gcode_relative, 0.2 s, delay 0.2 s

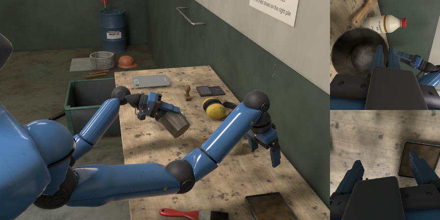R 687 -525 147, 27 -14 -95, -45 -89 0, 94. L 716 -145 182, 54 -78 -32, -11 -44 89, 11. Camera -264 -784 812, 72 51 -47, 57 -82 0

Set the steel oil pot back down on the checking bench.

T2 G91 G1 X-22.0 Y-16.9 Z-2.1 A6.4 B-3.1 C-3.2 S1.0
